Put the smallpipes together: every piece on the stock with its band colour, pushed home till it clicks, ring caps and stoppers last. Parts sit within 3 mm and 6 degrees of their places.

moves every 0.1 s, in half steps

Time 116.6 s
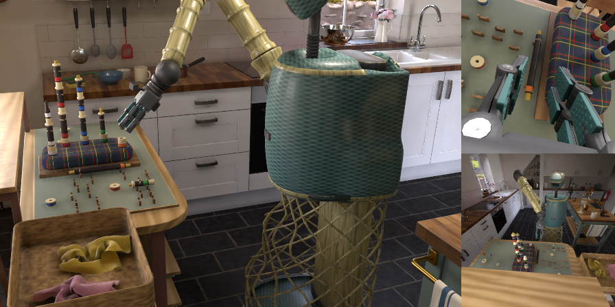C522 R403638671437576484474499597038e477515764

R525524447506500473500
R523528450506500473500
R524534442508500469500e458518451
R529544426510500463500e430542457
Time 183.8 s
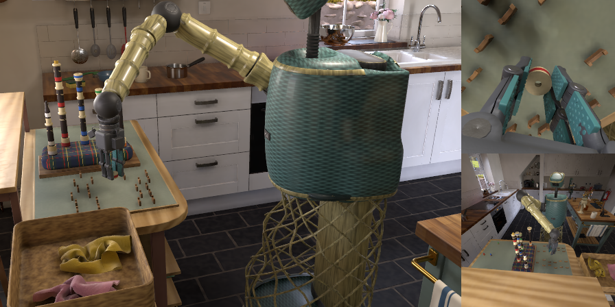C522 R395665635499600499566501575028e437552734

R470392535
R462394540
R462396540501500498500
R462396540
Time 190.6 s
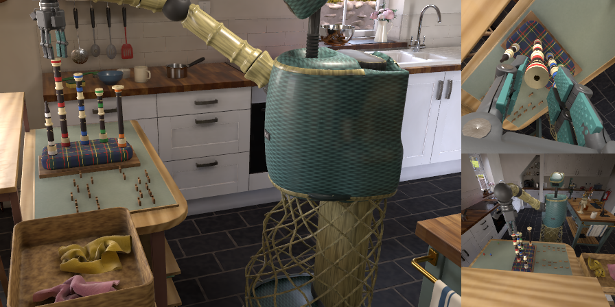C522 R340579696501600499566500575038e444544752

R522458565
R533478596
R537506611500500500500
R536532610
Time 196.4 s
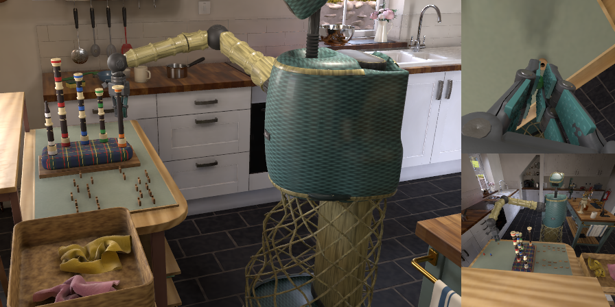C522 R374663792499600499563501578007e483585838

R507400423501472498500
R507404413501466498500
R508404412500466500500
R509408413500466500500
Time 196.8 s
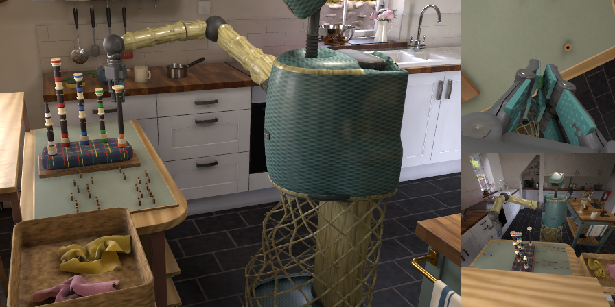C522 R375641775500600500543500591007e480574832

R508408415500466500500
R506410418500466500500
R505412420498466499500e479456460
R506408415498466499500e476458456
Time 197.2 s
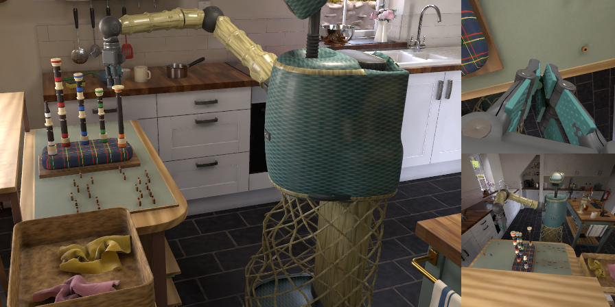C522 R377621756500600500517500598007e476564824

R508408412501466498500e477454451
R509418406500466500500
R509430398500464500500
R509454398500466500500
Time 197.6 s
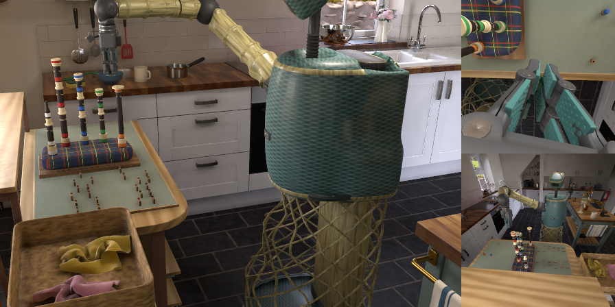C522 R378602735500600500490500600007e471553812

R508476400500470500500
R507494413498476499500
R506502430498482499500
R504510447500490500500
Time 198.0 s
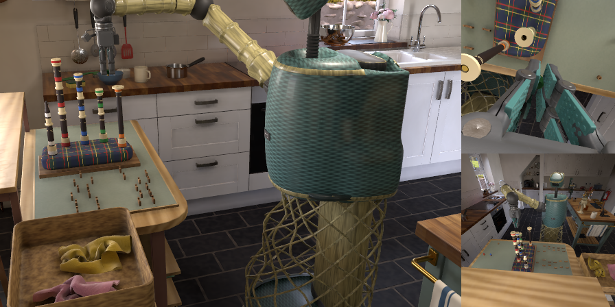C522 R380600716500600500471500596007e464548801

R504512462499494502500
R503510473
R504510483
R502508489
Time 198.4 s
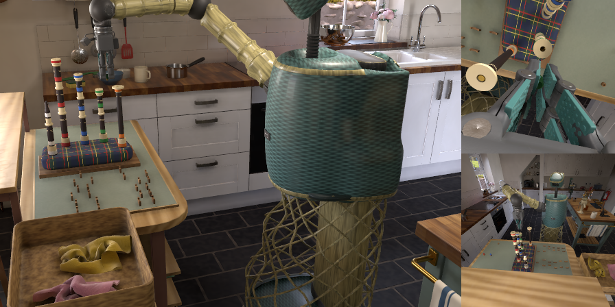C522 R380602710500600500469500595007e462548797

hold
hold
R501500498
hold
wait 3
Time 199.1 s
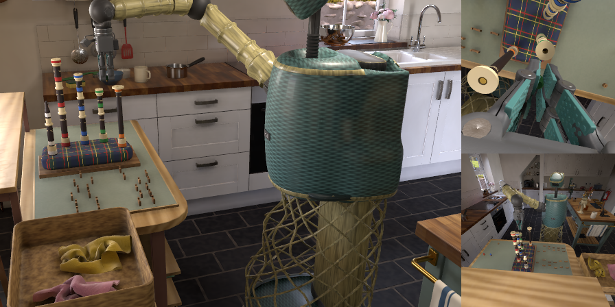C522 R380603709500600500469500595007e462548797

R489502495
R477508492
R469512489
R471512490500500500500
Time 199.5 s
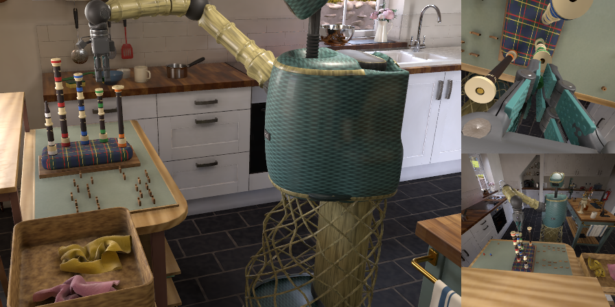C522 R376604708500600500469500595007e459548794

R480514494
R489516495
R495518497
R499518497
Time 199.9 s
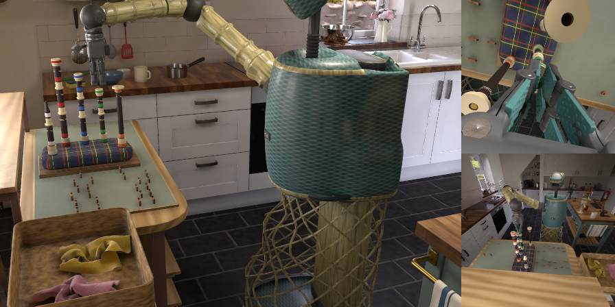C522 R373608707500600500469500595007e457550792

R501510498
hold
hold
R500508500
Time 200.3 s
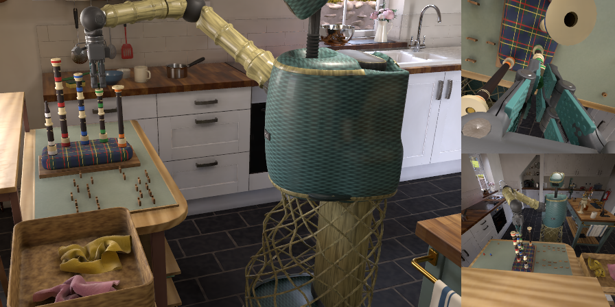C522 R373610707500600500469500595007e457550792

R500516500
R500520500
R500520500
R500522500
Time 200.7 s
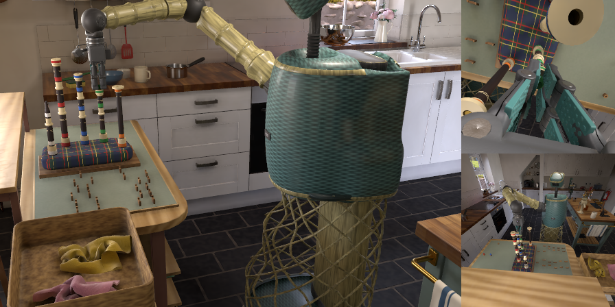C522 R373611706499600500469500595007e457551793

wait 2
R497526501
R497530501
R497530501
R497530501
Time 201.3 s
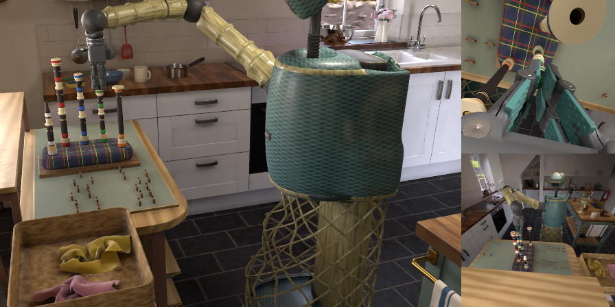C522 R373611706499600500469500595007e457551793

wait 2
R499514502
R499500502
R499498502
hold
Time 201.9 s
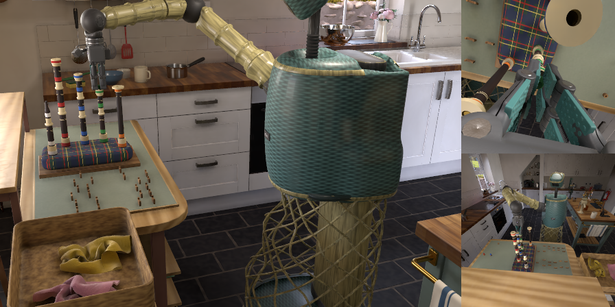C522 R373611707500600500469500595007e457551793

hold
R501498498
hold
hold
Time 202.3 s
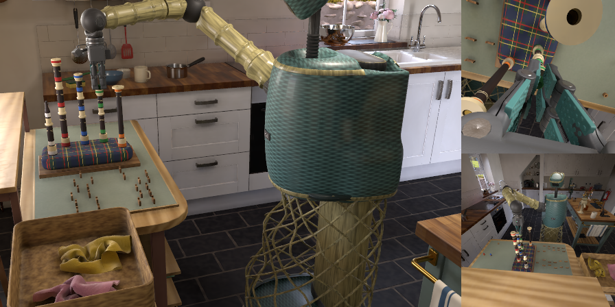C522 R373611707500600500469500595007e457550793

R500500500
hold
hold
R500494500
R500486500
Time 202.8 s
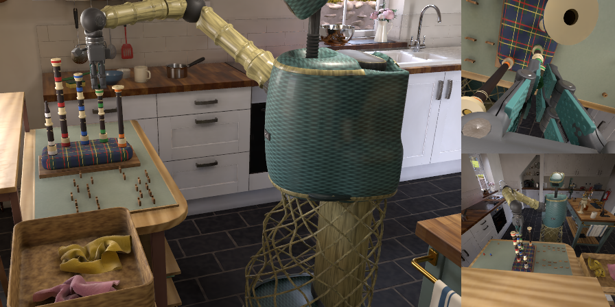C522 R373610707500600500469500595007e457550793

R501480498
R504476498
R515478503
R527482506
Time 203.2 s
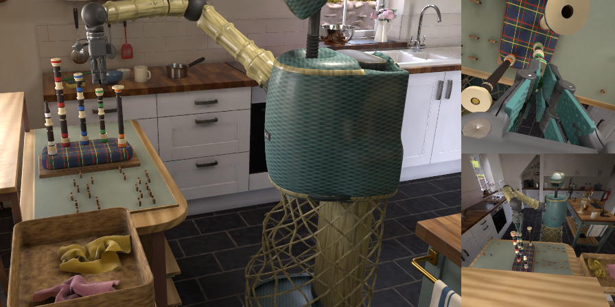C522 R375606708500600500469500595007e458549793

R531484508
R526486508
R518490505
R511494502
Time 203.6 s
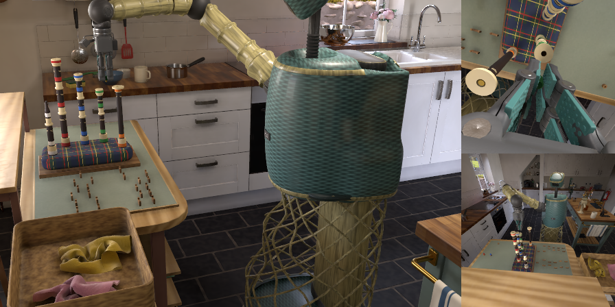C522 R380603709500600500469500595007e462548797

R506498499
hold
R501500498
hold
R498500499
R489502495
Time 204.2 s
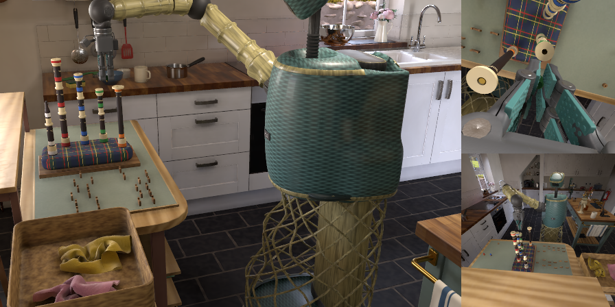C522 R380603709500600500469500595007e462548797

R479506491
R473512490e479510484
R472514491
R478516493
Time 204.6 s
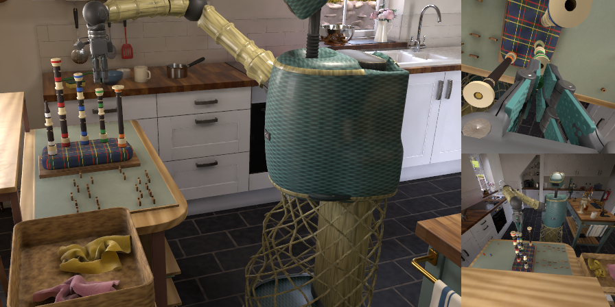C522 R375605707500600500469500595007e458549793

R486516496
R495516497
R501516498
R503512499
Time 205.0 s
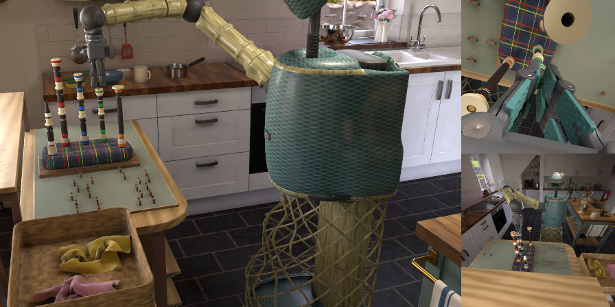C522 R373609707500600500469500595007e457550793

hold
hold
hold
hold
R500508500
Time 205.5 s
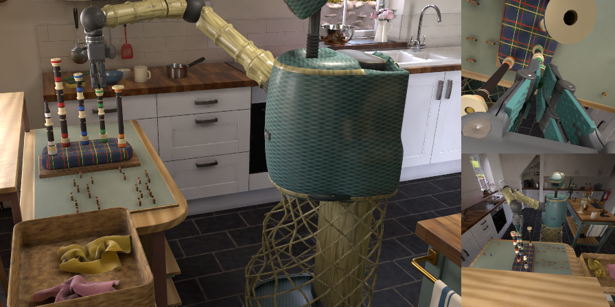C522 R373610707500600500469500595007e457551793

R498516499
R499522497
R501526498
R500528500
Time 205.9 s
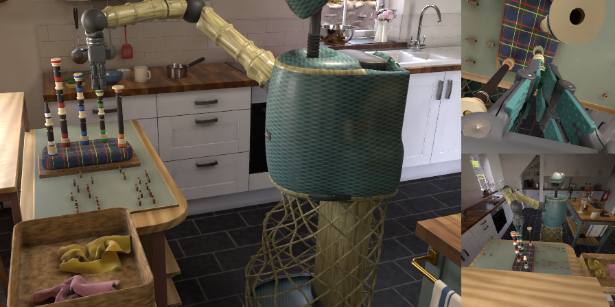C522 R373611706499600500469500595007e456551793

hold
hold
R497512501
R497500501
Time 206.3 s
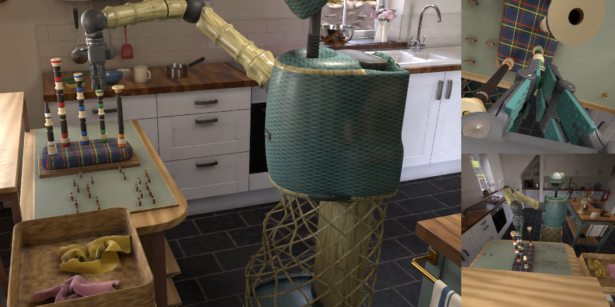C522 R373611707500600500469500595007e456551793

R499498502
hold
hold
hold
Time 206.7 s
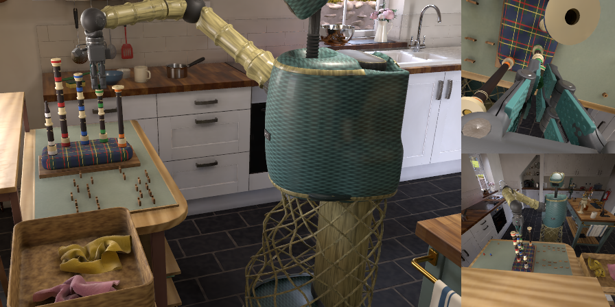C522 R373611707500600500469500595007e457551793

hold
R498494499
R501486498
R501478498
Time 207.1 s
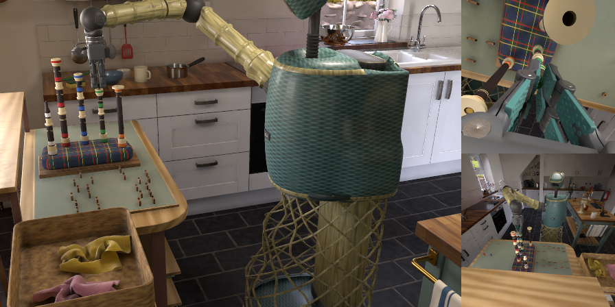C522 R373609707500600500469500595007e457550793

R506476499
R515478503
R526482508
R531484508
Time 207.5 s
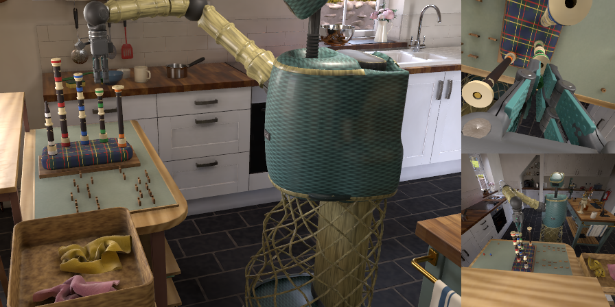C522 R377605708499600500469500595007e459549794

R526486508
R518490505
R511494502
R506498499
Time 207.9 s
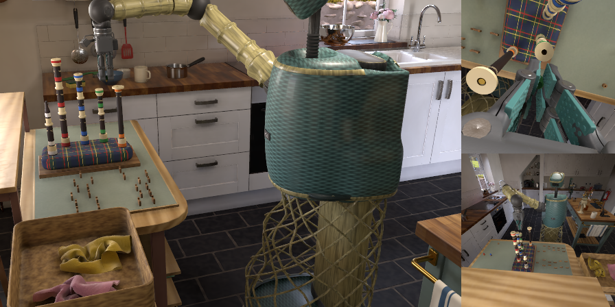C522 R380603709500600500469500595007e462548797

hold
R501500498
hold
R498500499
R489502495
R479506491
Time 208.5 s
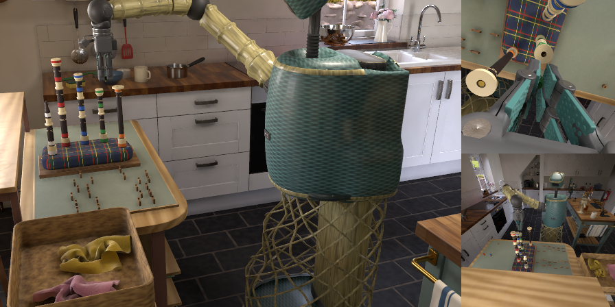C522 R379603709500600500469500595007e461548796

R473512490
R472514491
R478514493
R487514494
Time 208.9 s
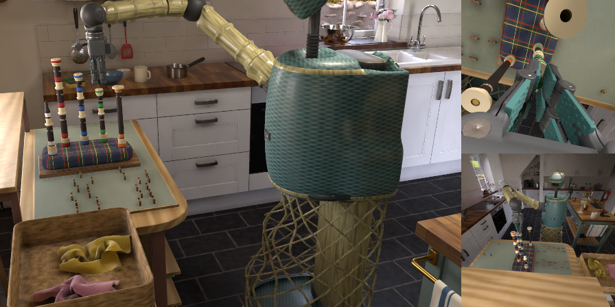C522 R373606707500600500469500595007e458549793

R495518497
R500518500
R503512499
R501502498
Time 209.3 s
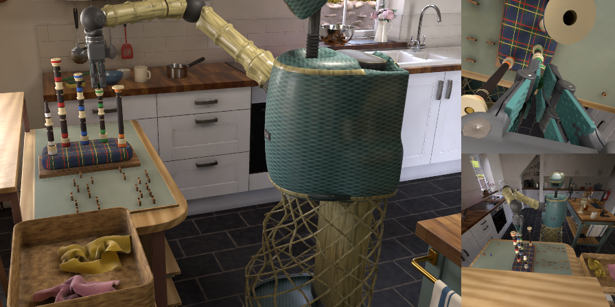C522 R373610707500600500469500595007e457550793

hold
hold
R501510498
R501518498
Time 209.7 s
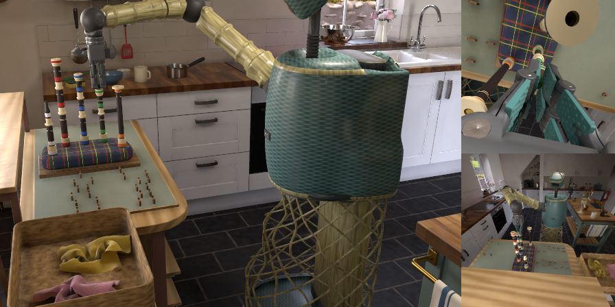C522 R373611707500600500469500595007e457550793

R500522500
R500526500
R500528500
hold
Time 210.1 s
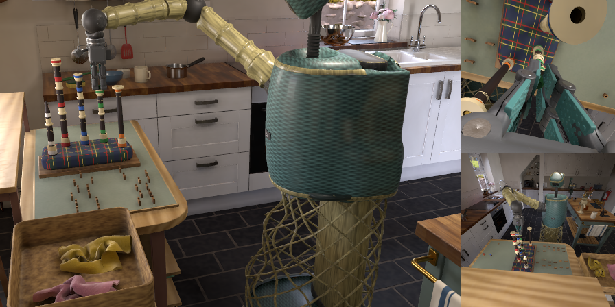C522 R373611707499600500469500595007e457551793

hold
R497512501
R497500501
R497498501
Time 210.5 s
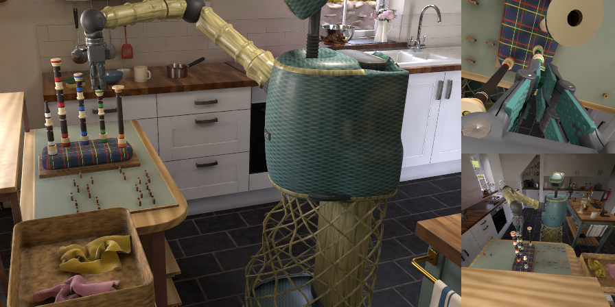C522 R373611707500600500469500595007e457551793

hold
hold
R501498498
hold
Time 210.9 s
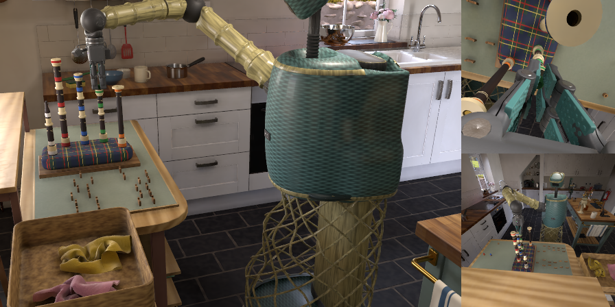C522 R373611707500600500469500595007e457551793

hold
hold
R501502498
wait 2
R500494500
R500488500
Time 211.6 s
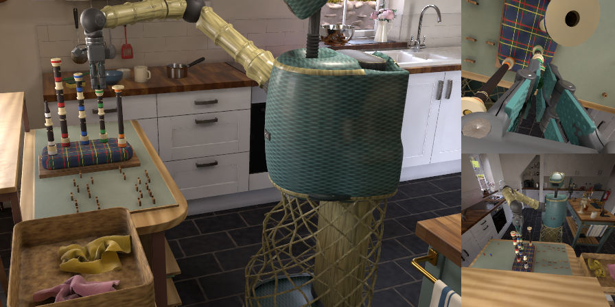C522 R373610707500600500469500595007e457550793

R501480498
R506476499
R518478502
R527482506
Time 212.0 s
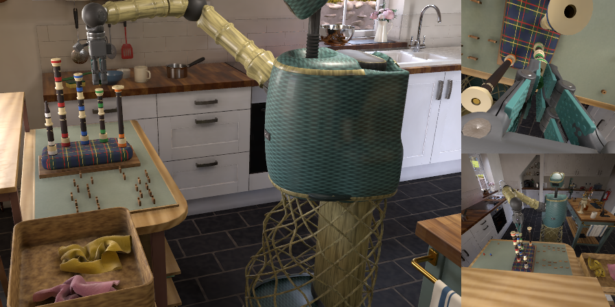C522 R375606707500600500469500595007e458549793

R529482510
R525486509
R518492505
R511494502
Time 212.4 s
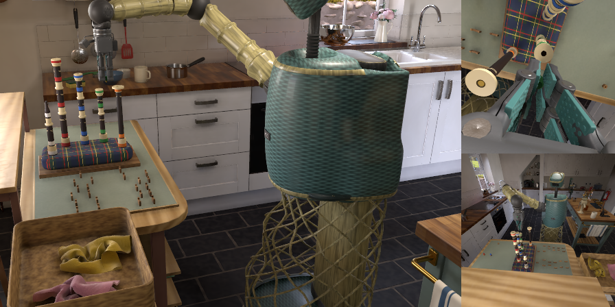C522 R380603709500600500469500595007e462548797

R506496499
hold
R501500498
hold
R498500499
R489504495
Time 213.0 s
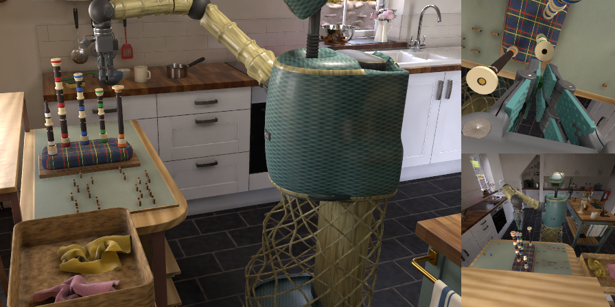C522 R380603709500600500469500595007e462548797

R479508491
R472510489
R471512490
R481514492
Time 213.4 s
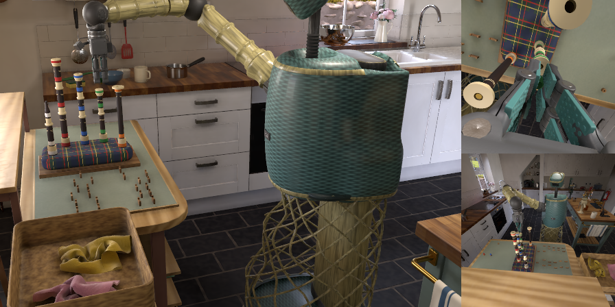C522 R374605707500600500469500595007e458548793

R489516495
R495516497
R499516497
R501512498
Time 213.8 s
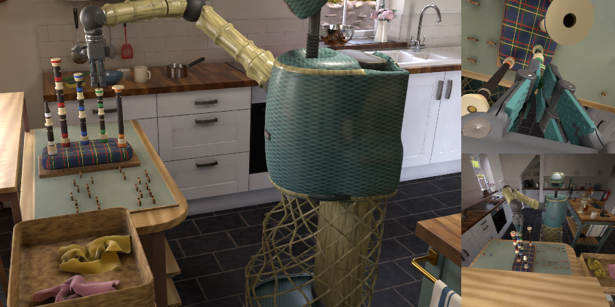C522 R373609706500600500469500595007e457550792

hold
hold
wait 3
R500496500
hold
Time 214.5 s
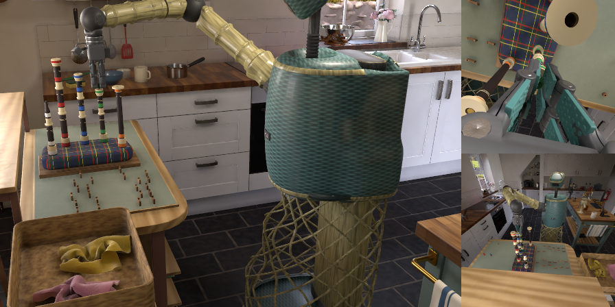C522 R373609707500600500469500595007e457550792

hold
hold
R503508499
R504518498
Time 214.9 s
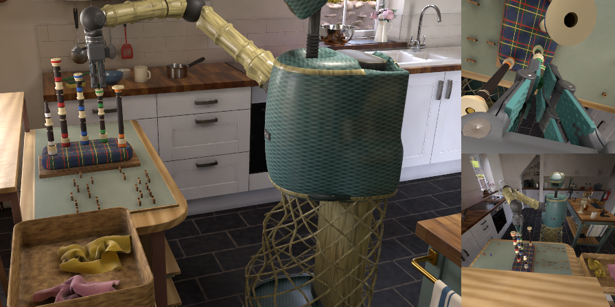C522 R373610707500600500469500595007e457550792

R501522498
R500524500
R500526500
R497526501
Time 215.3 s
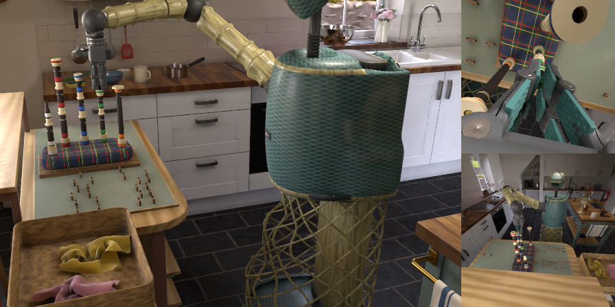C522 R373611706499600500469500595007e457550793

hold
hold
R497510501
R497498501
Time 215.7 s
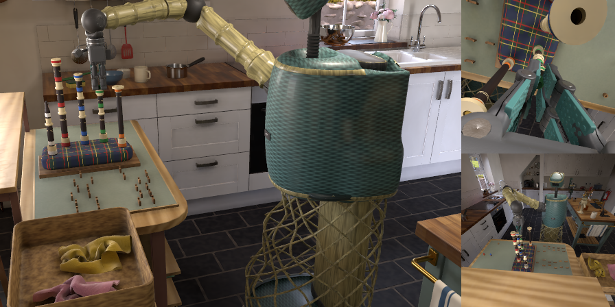C522 R373611706500600500469500595007e457550793

R498496499
hold
R503496499
hold
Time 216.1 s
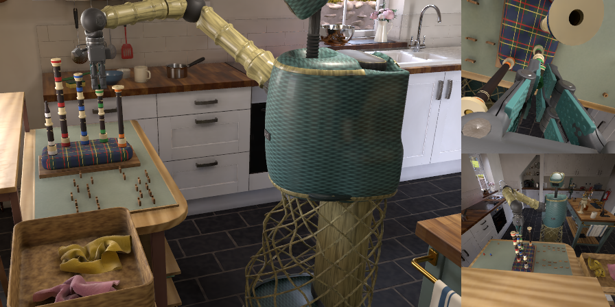C522 R373611706500600500469500595007e457550792

hold
hold
R501492498
R501486498
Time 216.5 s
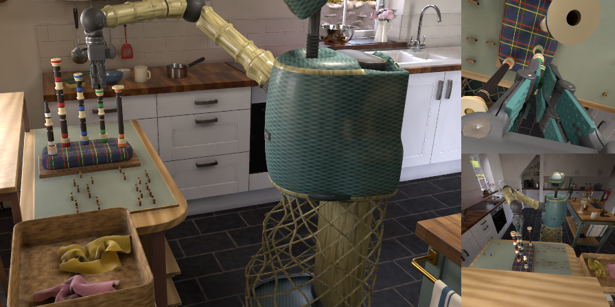C522 R373610707500600500469500595007e457550792

R501480498e500500500
R503478499
R514480504
R526482508
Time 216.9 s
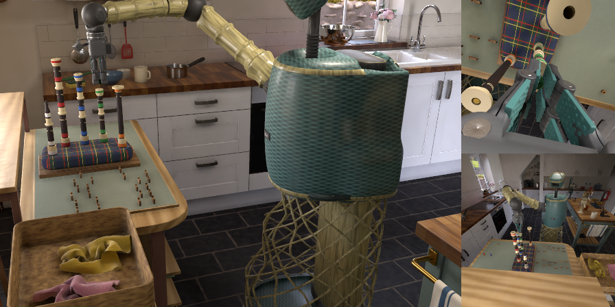C522 R375606707500600500469500595007e458549793

R531482508
R526486508
R518492505
R511494502
